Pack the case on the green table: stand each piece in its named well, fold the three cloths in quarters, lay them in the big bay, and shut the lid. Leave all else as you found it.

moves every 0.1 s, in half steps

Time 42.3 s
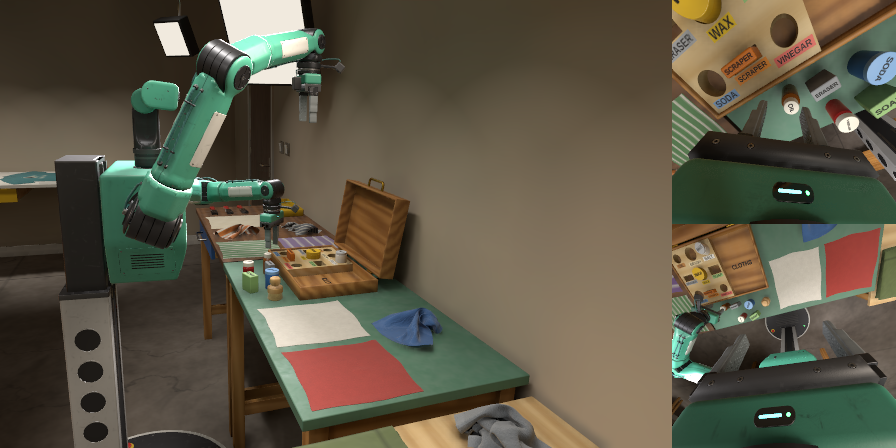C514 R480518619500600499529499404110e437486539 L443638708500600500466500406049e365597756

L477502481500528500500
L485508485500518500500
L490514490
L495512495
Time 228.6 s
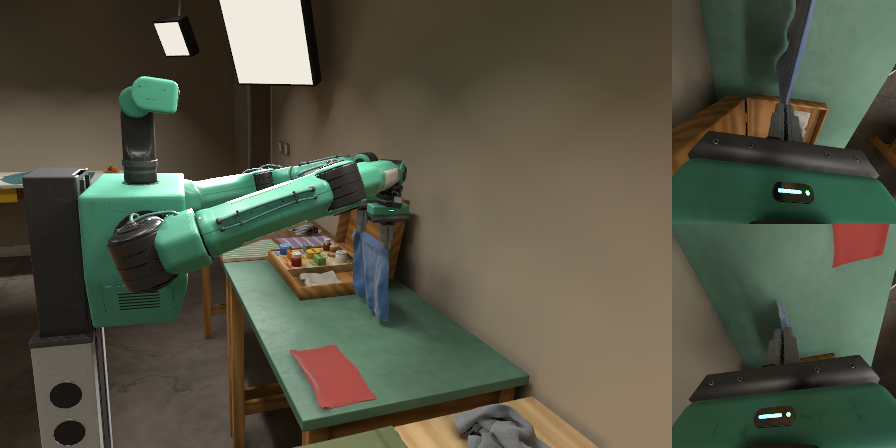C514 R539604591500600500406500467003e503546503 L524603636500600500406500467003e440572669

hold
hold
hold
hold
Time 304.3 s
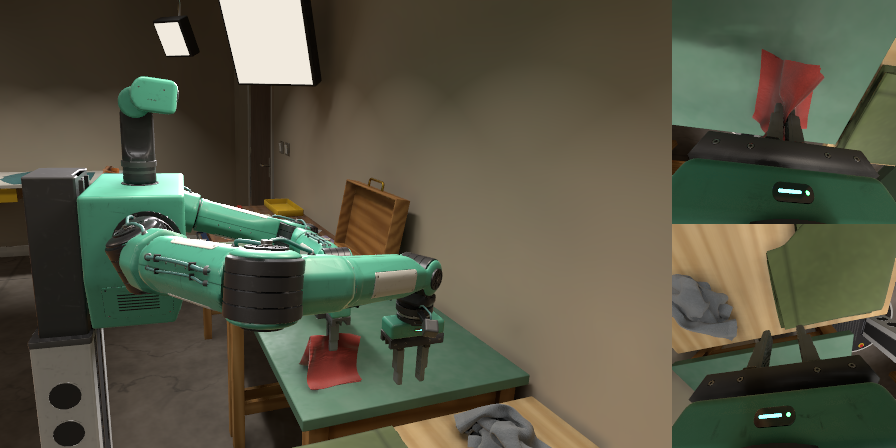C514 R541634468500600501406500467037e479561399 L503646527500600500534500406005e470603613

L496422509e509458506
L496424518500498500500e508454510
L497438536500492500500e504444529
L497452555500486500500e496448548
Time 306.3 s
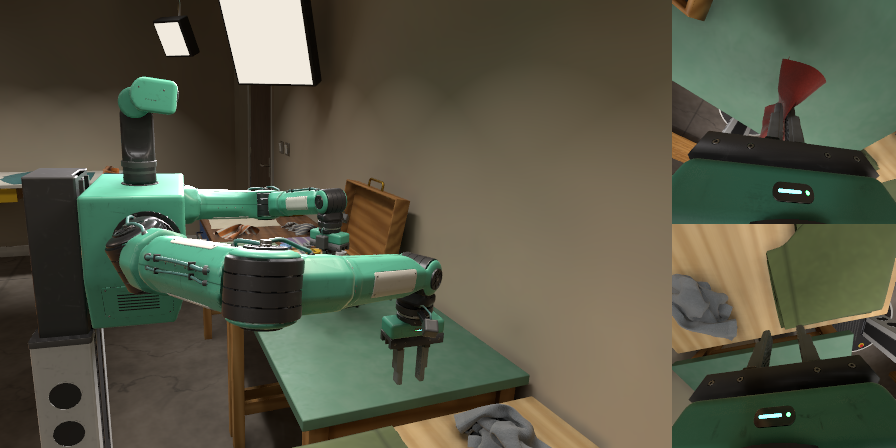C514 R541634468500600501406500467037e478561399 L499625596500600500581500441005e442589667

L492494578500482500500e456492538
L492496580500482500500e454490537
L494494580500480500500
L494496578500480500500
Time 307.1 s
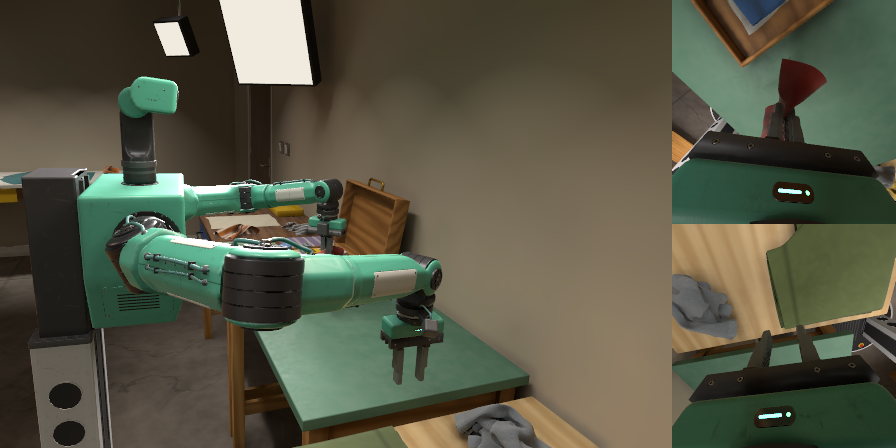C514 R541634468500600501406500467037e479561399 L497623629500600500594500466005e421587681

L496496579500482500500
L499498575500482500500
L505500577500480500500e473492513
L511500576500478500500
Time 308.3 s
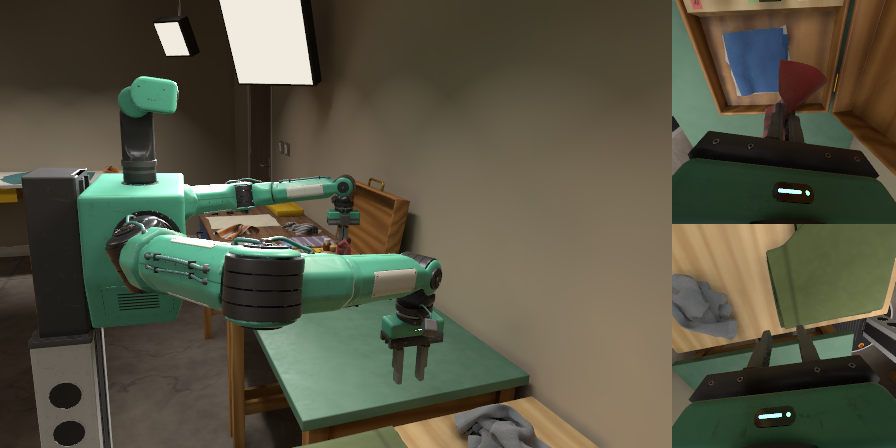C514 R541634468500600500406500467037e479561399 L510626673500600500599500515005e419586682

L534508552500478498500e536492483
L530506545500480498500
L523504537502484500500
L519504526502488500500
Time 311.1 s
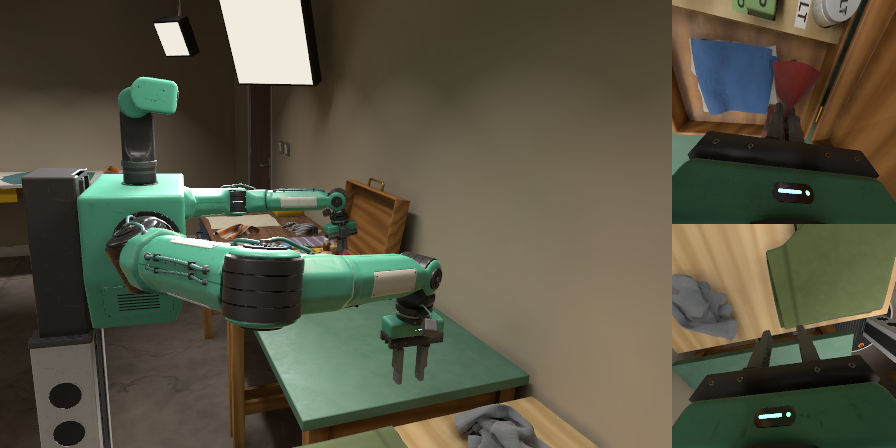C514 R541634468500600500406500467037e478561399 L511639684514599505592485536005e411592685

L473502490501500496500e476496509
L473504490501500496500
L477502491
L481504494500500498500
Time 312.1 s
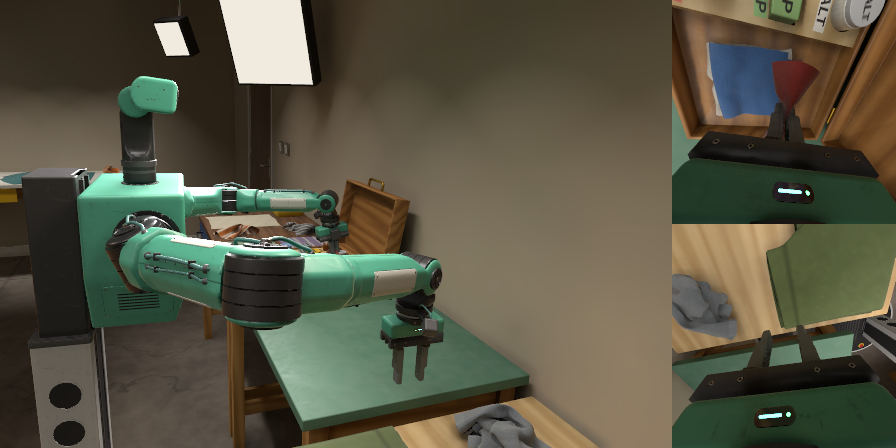C514 R541634468500600500406500467037e479561399 L505641682517598506592482535005e403591688

L492502498503500496500
L489504496504500493500
L481508492504500491500
L479512492504500489500
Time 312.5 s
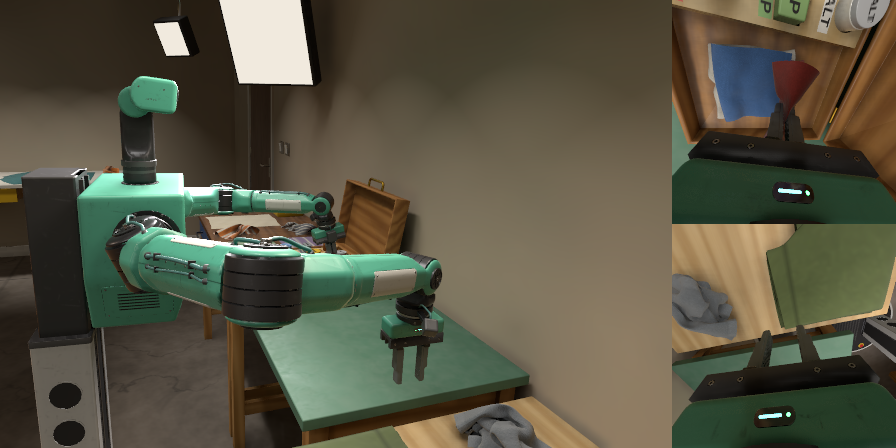C514 R541634468500600500406500467037e479561399 L503643681522597508591477535005e399591688

L477514493505500487500
L477514491505500487500
L477514491505500485500
L479514494505500485500
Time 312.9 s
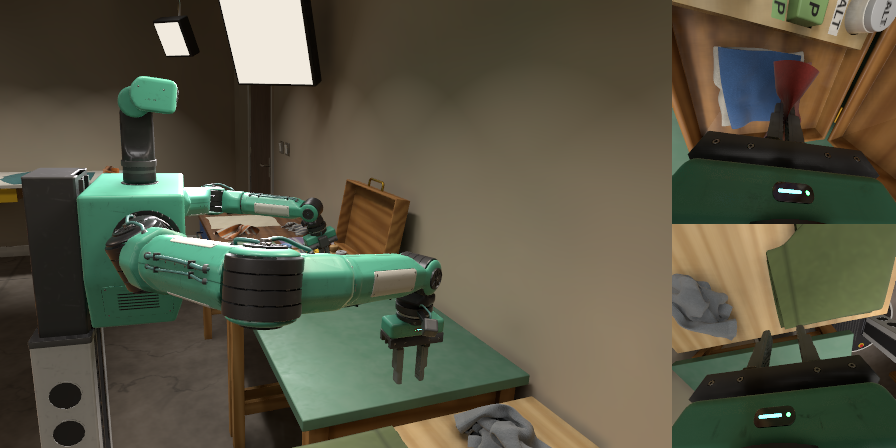C514 R541634468500600500406500467037e479561399 L498646679532594512588466533005e390592690

L479516492505500485500
L479516492505500485500
L479516494506500483500
L479514494506500481500
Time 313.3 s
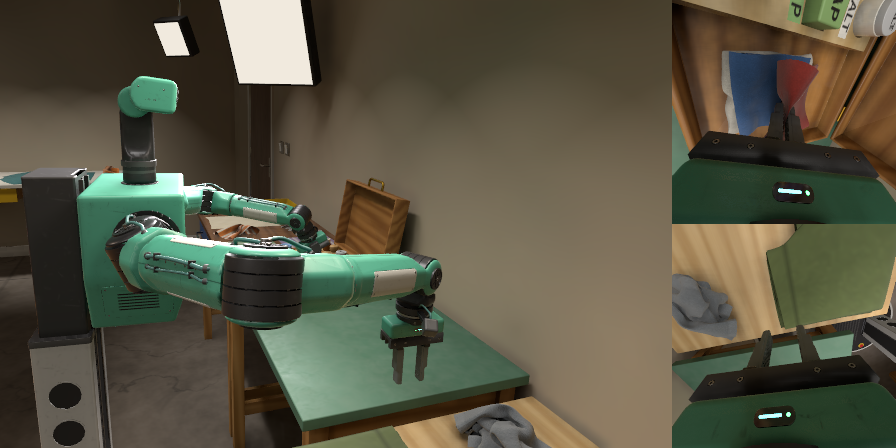C514 R541634468500600500406500467037e479561399 L494650678543589516583455532005e382592691

L479512492506500483500
L481512492505500485500
L485510493504500491500
L491504496503500495500
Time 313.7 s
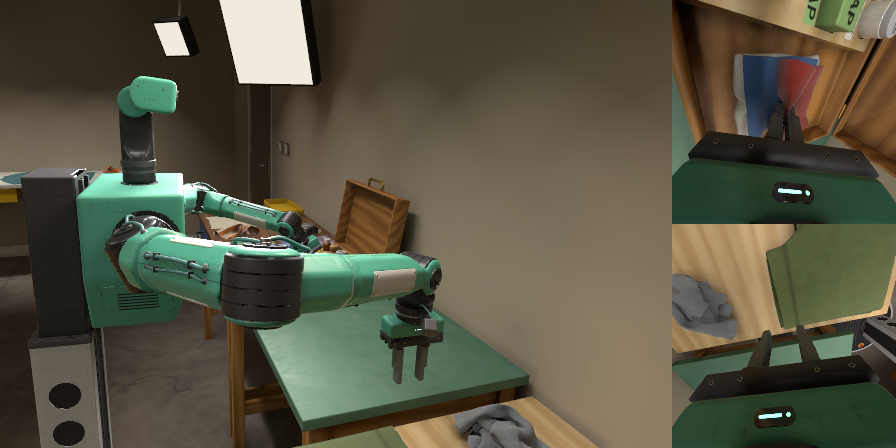C514 R541634468500600500406500467037e479561399 L491652676550584519579446530005e375591691

L495500497
L496498499500500498500
hold
hold
hold
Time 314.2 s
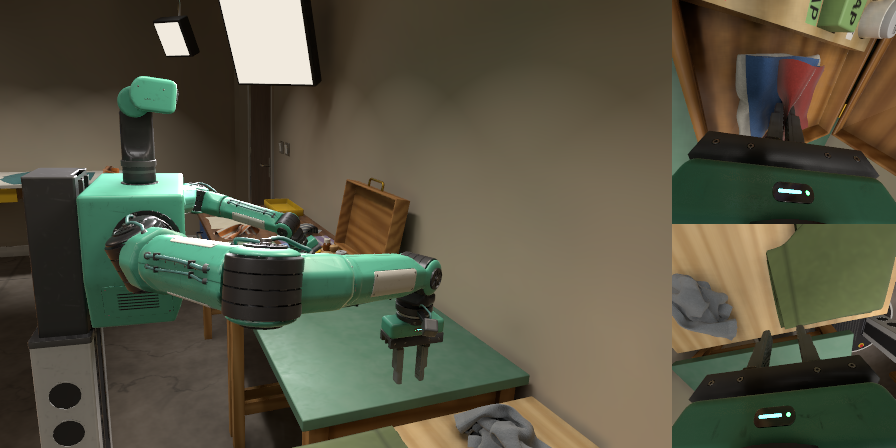C514 R541634468500600500406500467037e479561399 L490653676551584519578445530005e374591691

L496498499503500495500
L492498498504500489510
L491498496505500487508
L491496496505500487515
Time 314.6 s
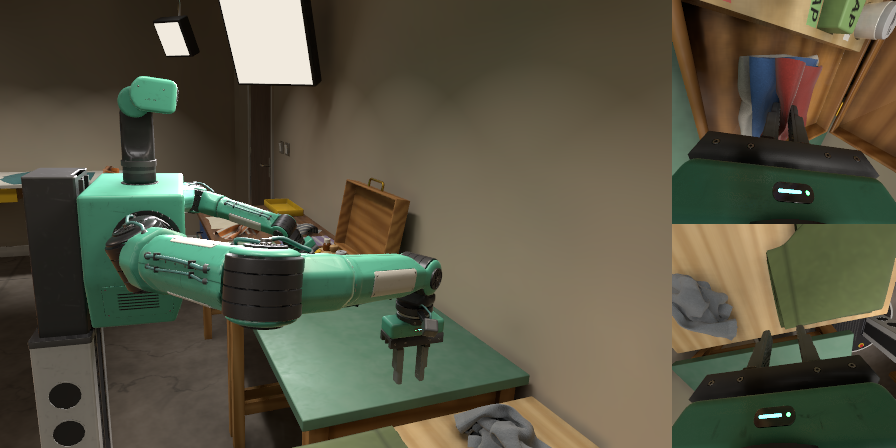C514 R541634468500600500406500467037e479561399 L489653676556580521575440529013e371591691

L489492496504500491500
L485490495503500495507
L481484492
L478480489
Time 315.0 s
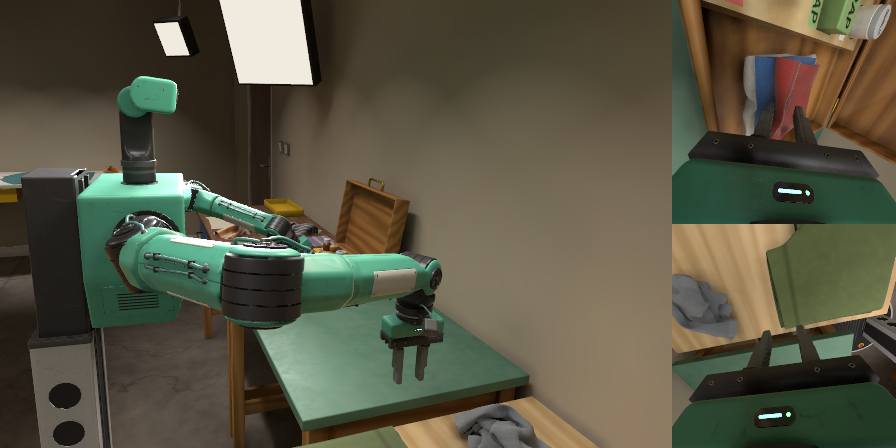C514 R541634468500600500406500467037e479561399 L487651674560577523572436527029e367589691

L473476490497500504500
L471474490496500507504
L473466490495498515500
L479458492491500523504
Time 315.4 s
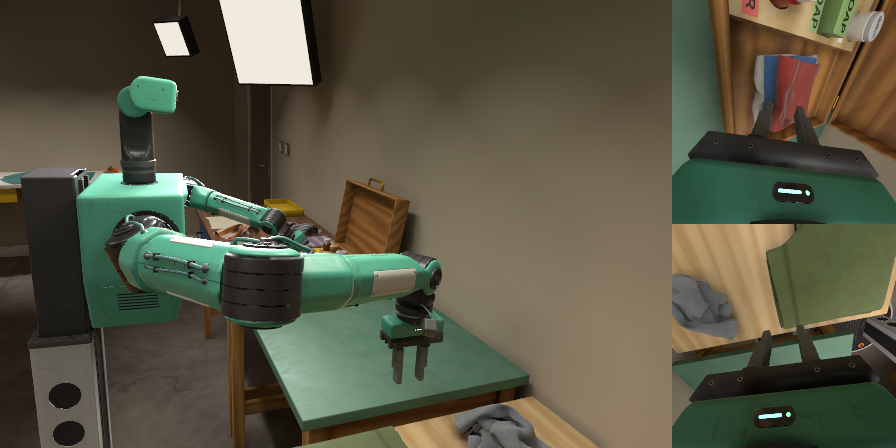C514 R540634468500600500406500467037e479561399 L481645673555580522575441529033e364586691

L487450493488500528500
L491446496488500530504
L495444497488500530500e546494503
L496444497487500532500e555494503
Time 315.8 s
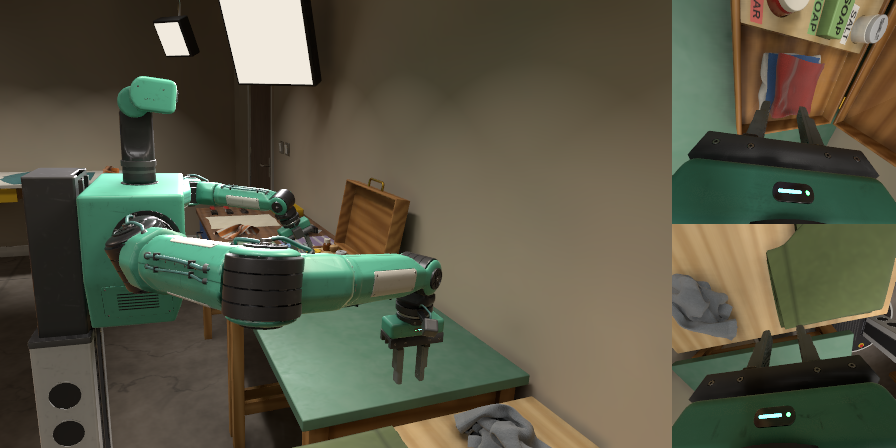C514 R541634468500600500406500467037e479561399 L479634672537592514586461533041e370585692

L496450497490500531500e559504500
L498464498490500527500e553506499
L498482500494500517500e535504499
L498492500e516502499
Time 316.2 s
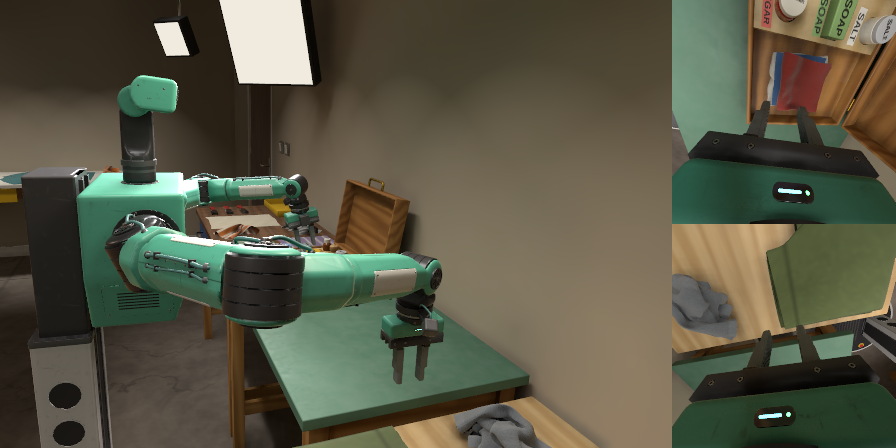C514 R541634468500600500406500467037e479561399 L479627672519598507591480535041e379585692

Le504498501
hold
hold
L500500500500504500540
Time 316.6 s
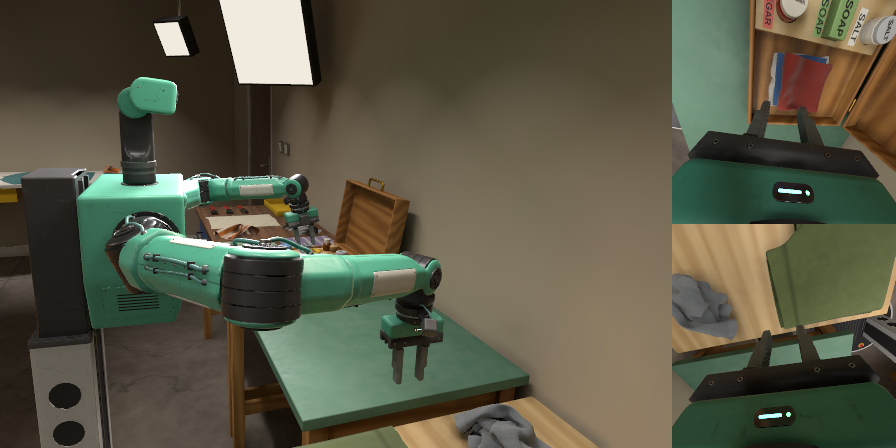C514 R540634468500600500406500467037e479561399 L479626671518598507592480535041e380584692

L500502500500512502540
L502504500502522502540
L504506503501530504520
L504506503501536504500
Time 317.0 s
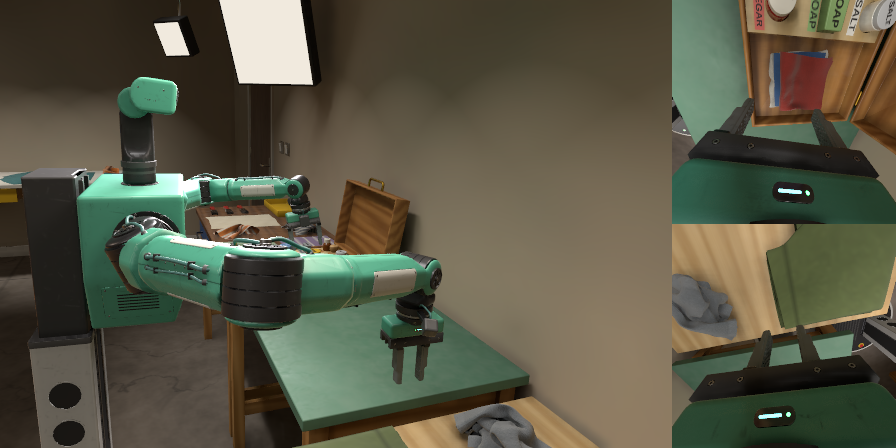C514 R541634468500600500406500467037e479561399 L480627672517598505596482521086e381585692

L504506501501538504500
L504506501503538507500
L504508501503538507500
L504508503503538507500
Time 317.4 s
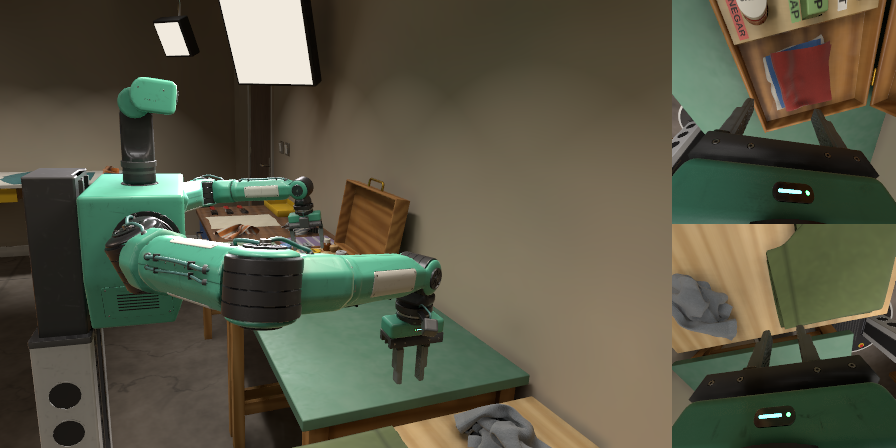C514 R541634468500600500406500467037e479561399 L481629672514599502599486493086e383586692

L504506503501536504500
L504506503501538504500
L504506503501538506500
L504506503503536507500
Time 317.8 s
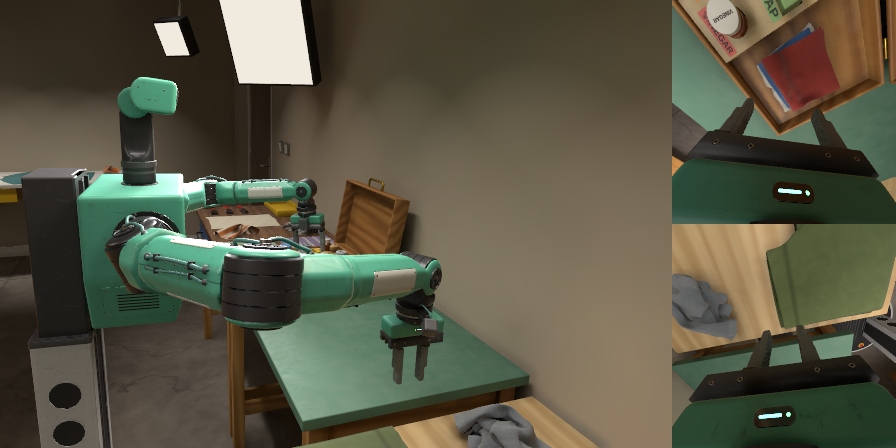C514 R541634468500600500406500467037e479561399 L482631673510600500593491465086e386587691

L504506503503536505500
L504506503501538504500
L504508503501538506500
L502508502503536507500
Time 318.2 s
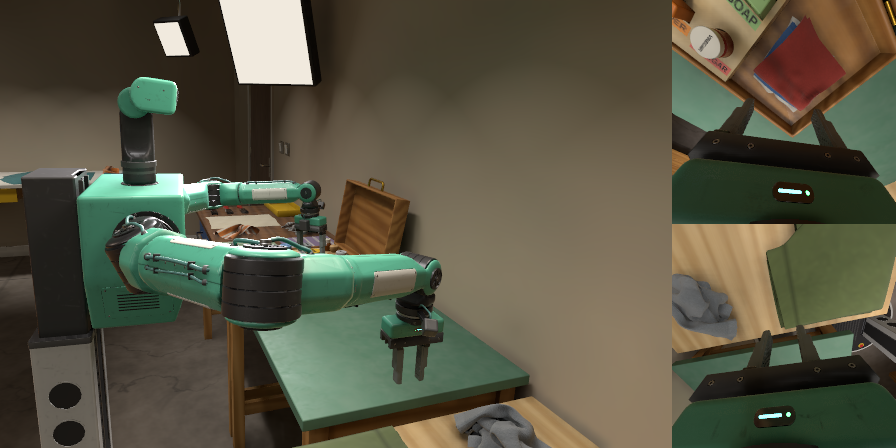C514 R541634468500600500406500467037e479561399 L483633674505600499580495441086e389588691

L502508502503536505500
L502506502503538505500
L502508502501538506500e517496497
L502518502501532504500
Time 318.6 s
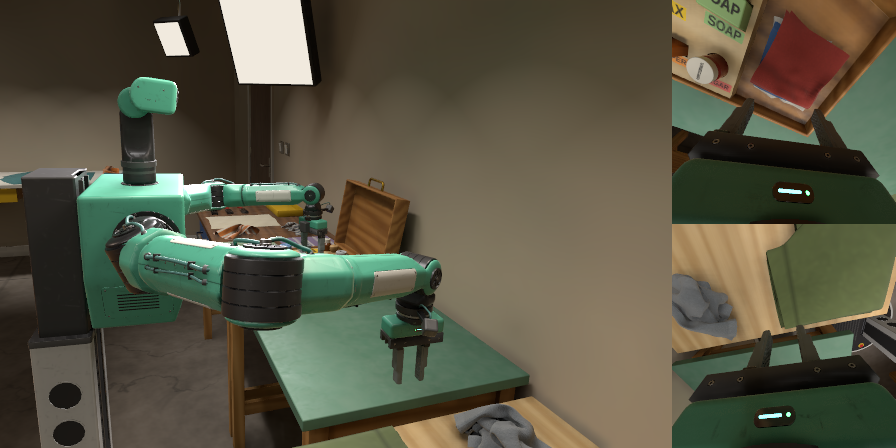C514 R541634468500600500406500467037e479561399 L484635675501600500561499421086e392588690

L504526503502524500500
L502534502500522500500
L500534500500522500500
L498534500500520500500
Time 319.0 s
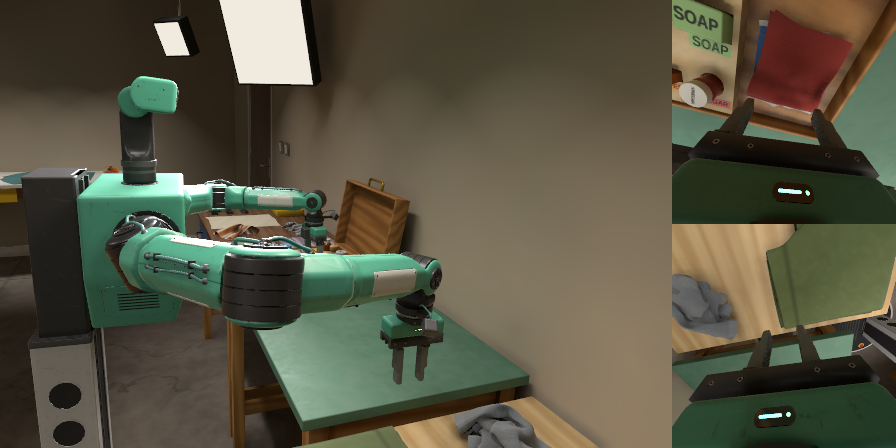C514 R541634468500600500406500467037e479561399 L485642675500600500546500411086e393589690

L498534500500518500500
L496534499500514500500
L495534497500508498500
L493534496
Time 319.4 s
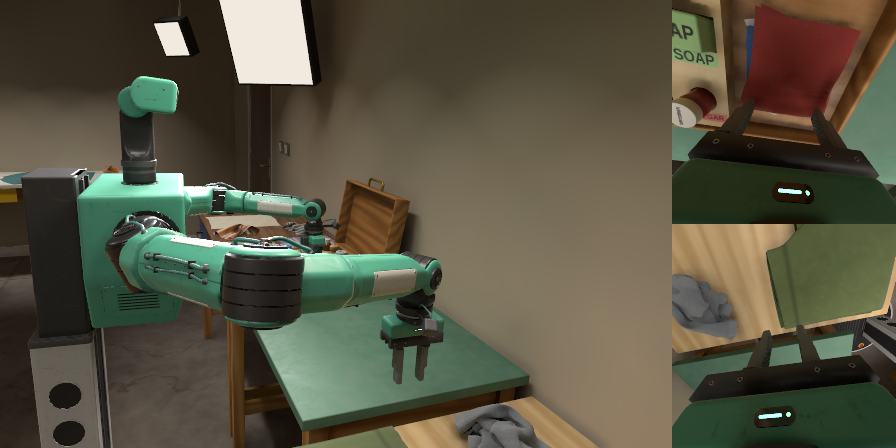C514 R541634468500600500406500467037e479561399 L485650675500600500536500407086e392592690

L491532496
L490528498
L494520499500500500500
L494514499
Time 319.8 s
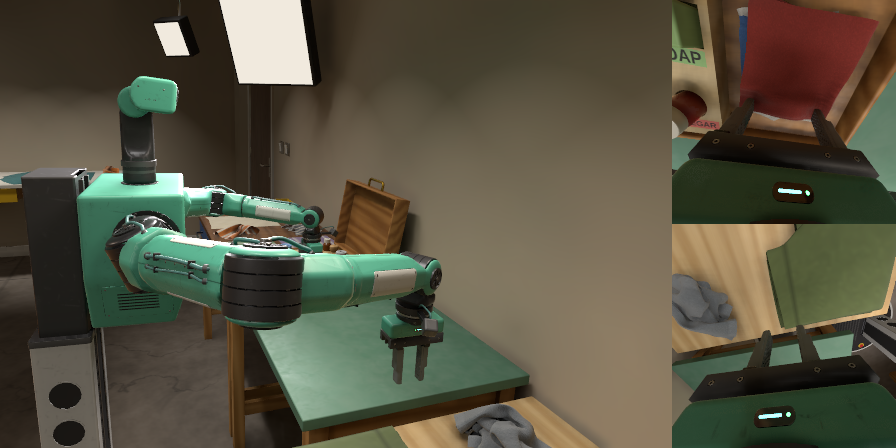C514 R541634468500600500406500467037e479561399 L483655675501600500536500407086e391593690

L496508497
hold
L498500500
hold
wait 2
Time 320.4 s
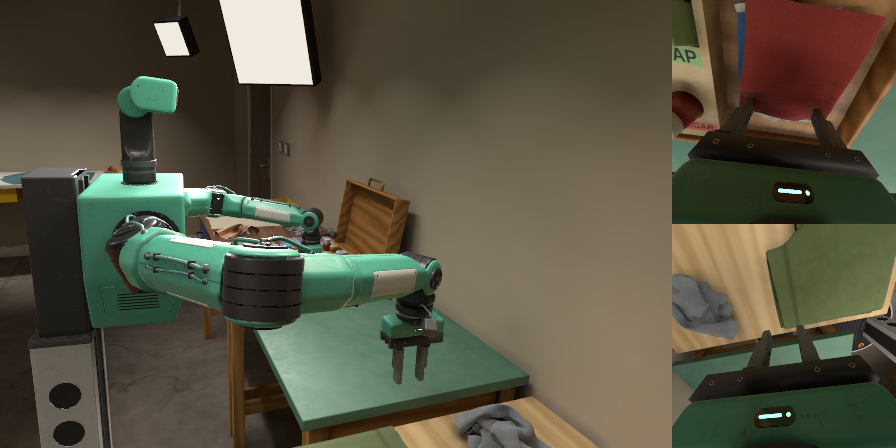C514 R541634468500600500406500467037e479561399 L483657674500600500536500407086e391594690

L498492500
L498482500
L498468500
L498454500500500500490
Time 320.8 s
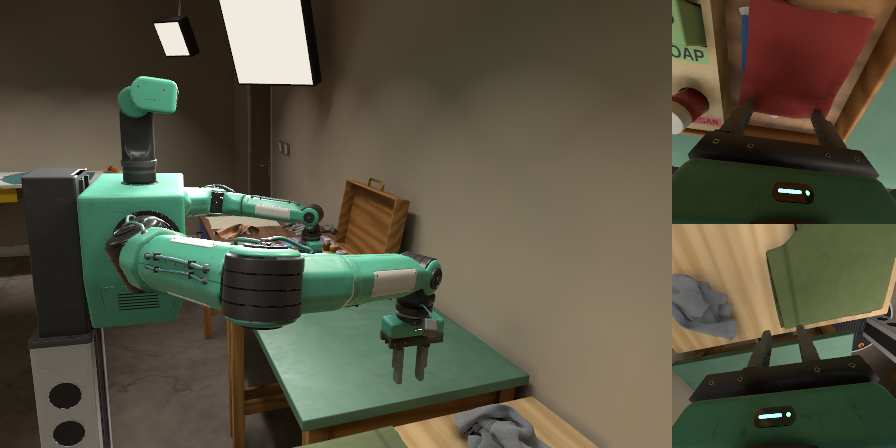C514 R541634468500600500406500467037e479561399 L483653674500600500536500407085e391593690

L500436500500500500490
L500424502500502500494
L501420506500510500500e510474502
L502418513500518500460
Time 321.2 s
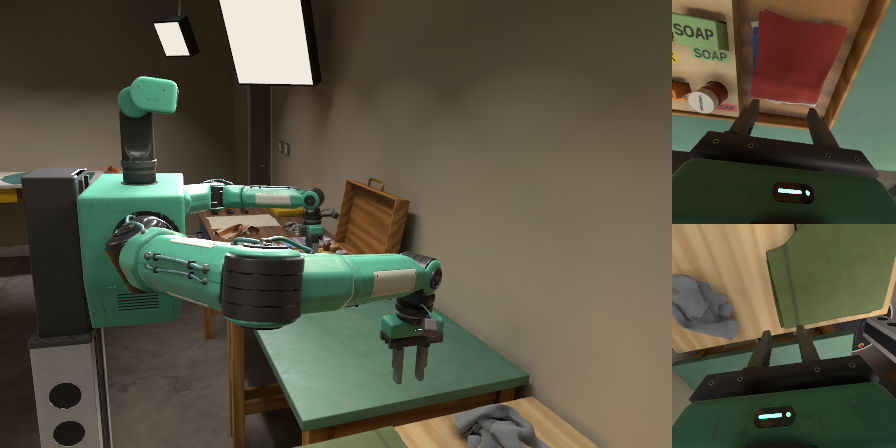C514 R541634468500600500406500467037e479561399 L483637676500600500531500405060e391589691

L504420519500522500500
L508426522502522498500
L514432523507524495500
L517434528510528492500
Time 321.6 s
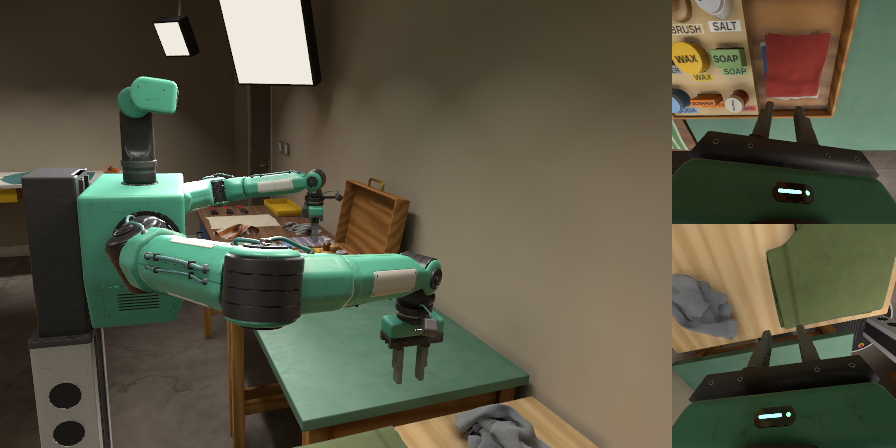C514 R541634468500600500406500467037e479561399 L486622681503600503514503401031e393584691

L519436528512530490500
L520436531512530490500
L522438531512530490500
L522440531512530490500
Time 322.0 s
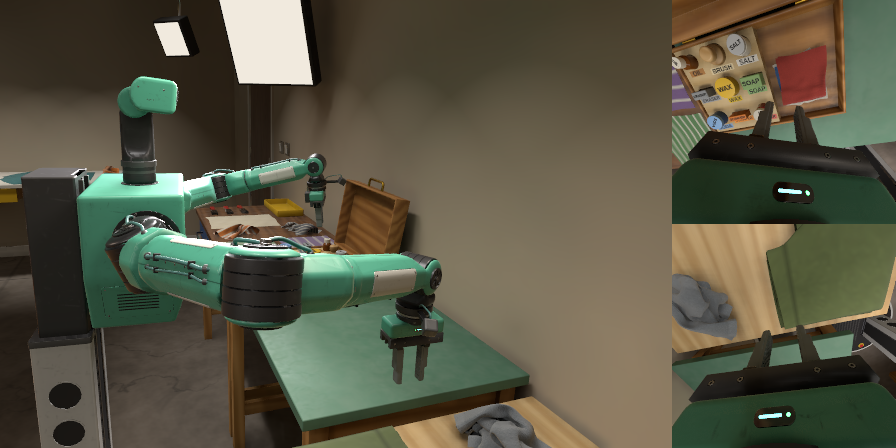C514 R541634468500600500406500467037e479561399 L490608687511599510492511401031e395581691

L522438531512532490500e513476498
L522438531512530490500
L522436531513530488500
L521438529513530488500
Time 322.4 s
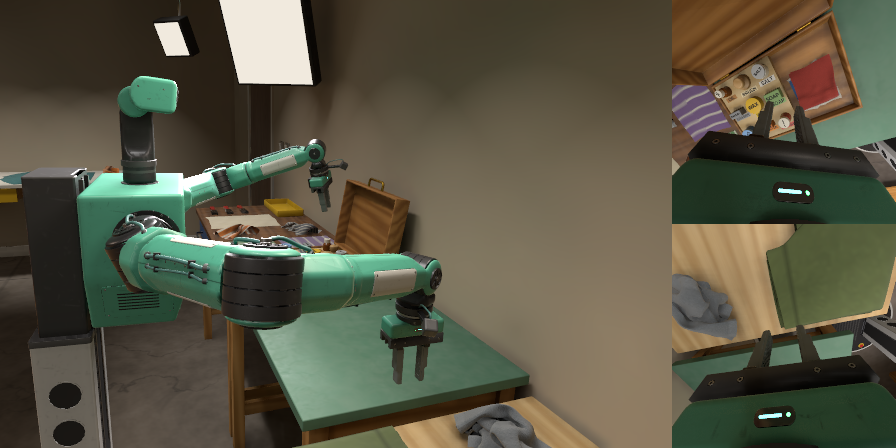C514 R541634468500600500406500467037e479561399 L495597693520597515473520406031e397576690

L522436531512530490500
L523436529512530490500
L523436529513530488500
L523438529513530488500
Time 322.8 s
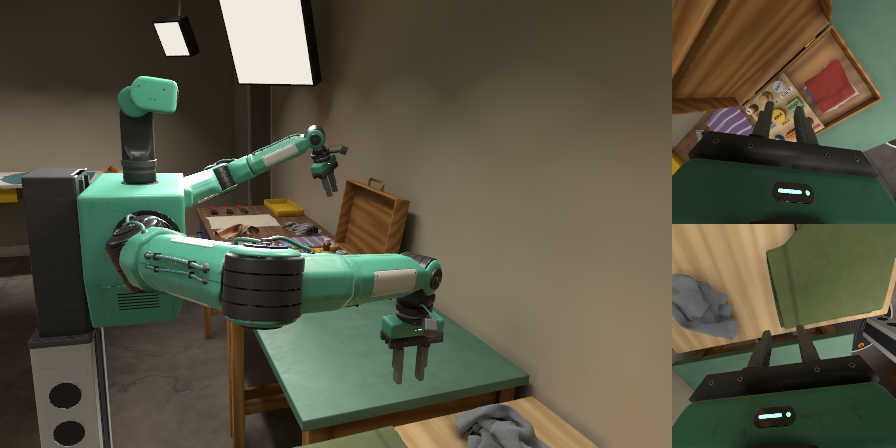C514 R541634468500600500406500467037e479561399 L501582701533593517453532418031e399573690

L523440529512530490500
L527444530514530491500
L533452529514530491500
L539460530514528491500
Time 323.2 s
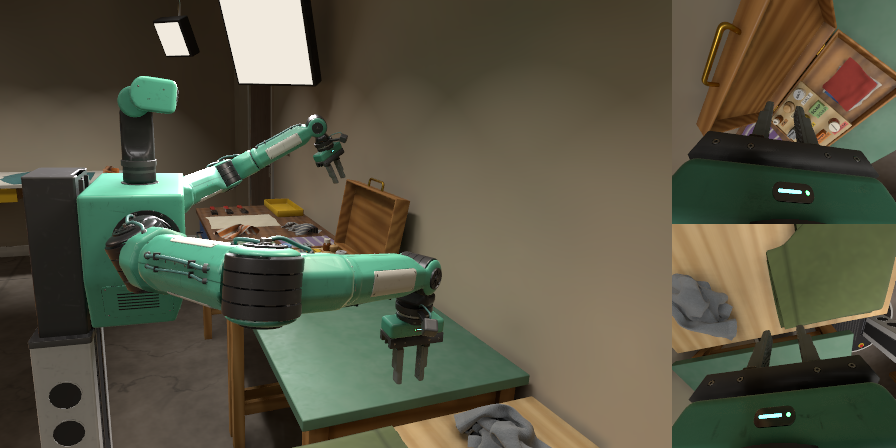C514 R541634468500600500406500467037e479561399 L507571707542589518438543434031e403569688

L550470537517526489500e537484487
L561476543518526489500e546480483
L567488542520524492500
L569498541520522494500
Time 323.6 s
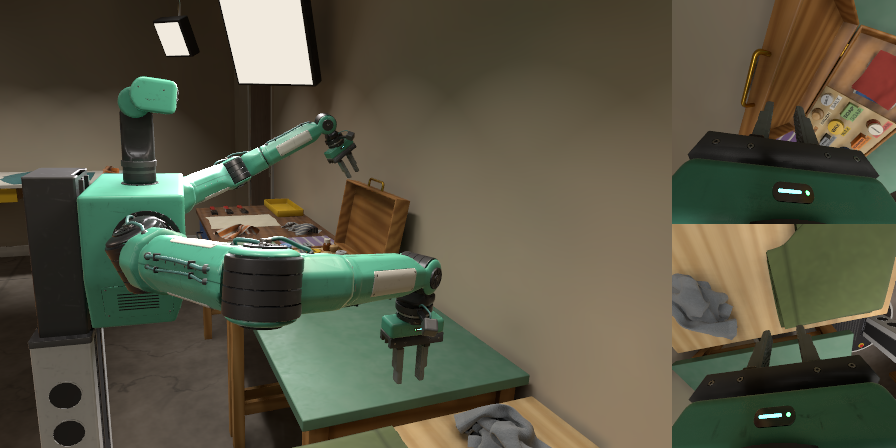C514 R541634468500600500406500467037e479561399 L521567716551584520430554453031e412566685

L564504538518520493500
L559502532516518493500
L548502526513514495500
L536500522511512494500
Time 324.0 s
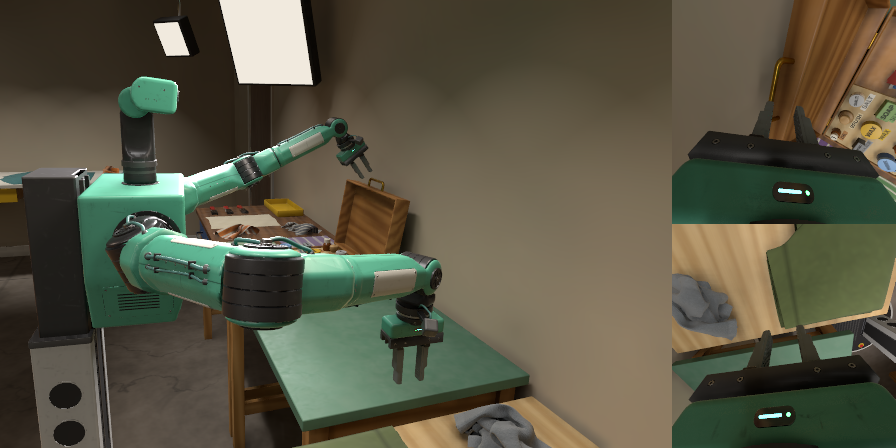C514 R541634468500600500406500467037e478561399 L533568724557579522427561468031e423564680

L523500515509508496500
L513500509
L505500503502502498500
hold
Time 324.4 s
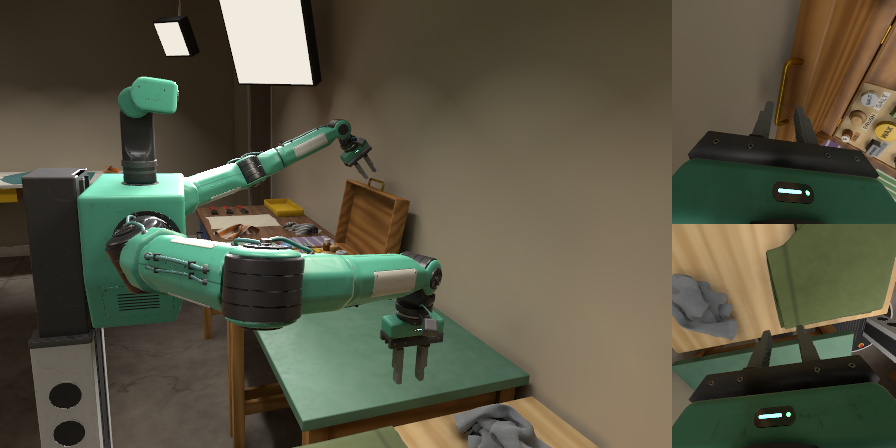C514 R541634468500600500406500467037e478561399 L536568725559578522427563472031e426564678

L496498499
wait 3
L496498497
L497498495
hold
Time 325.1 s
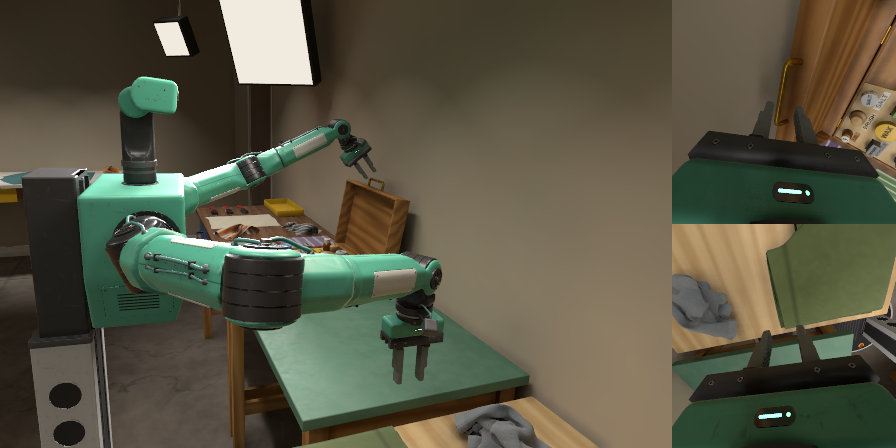C514 R541634468500600500406500467037e478561399 L536568725559578522427563472031e426564678

hold
hold
L502502500500500500497
L508506502
L515512505
